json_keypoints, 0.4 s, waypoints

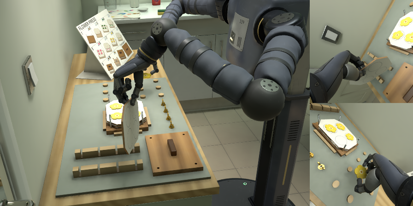R 432 -206 96, 0 -1 -100, 97 25 -1, 27, tips 16 18 107, 17 76 108, 6 43 69, -10 41 61, -21 40 55. L 538 243 212, 6 23 -97, -93 37 3, 0, tips 15 -39 124, 23 -55 125, 6 -54 126, -10 -41 57, -22 -41 52. Base. Camera 594 1087 635, -13 -88 -46, -99 17 -3
{"right": {"points": [432.8, -204.9, 216.0, 409.8, -211.5, 96.2, 454.8, -199.7, 95.9], "thumb": [16.4, 18.1, 106.6], "index": [16.7, 75.9, 107.6], "middle": [6.2, 43.4, 68.5], "ring": [-9.9, 41.3, 60.7], "little": [-21.3, 40.2, 55.1]}, "left": {"points": [531.1, 214.8, 328.2, 529.1, 246.3, 212.0, 547.9, 238.8, 211.4], "thumb": [14.8, -39.3, 124.4], "index": [23.4, -55.1, 125.2], "middle": [5.7, -54.0, 125.6], "ring": [-9.8, -41.4, 56.9], "little": [-21.8, -41.4, 51.5]}, "base": [0.0, 0.0, 0.000]}

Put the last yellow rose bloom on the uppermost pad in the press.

{"right": {"points": [480.3, -107.8, 219.9, 460.0, -114.0, 99.9, 501.2, -102.2, 99.9], "thumb": [16.3, 20.4, 106.0], "index": [16.3, 73.1, 106.9], "middle": [6.2, 43.4, 69.2], "ring": [-10.0, 41.5, 60.6], "little": [-21.0, 40.2, 54.9]}, "left": {"points": [519.6, 212.3, 327.1, 516.9, 246.2, 211.6, 535.3, 238.4, 210.6], "thumb": [15.9, -52.3, 120.4], "index": [22.8, -48.9, 122.5], "middle": [5.6, -46.7, 122.3], "ring": [-10.7, -42.8, 55.5], "little": [-21.7, -42.1, 50.9]}}
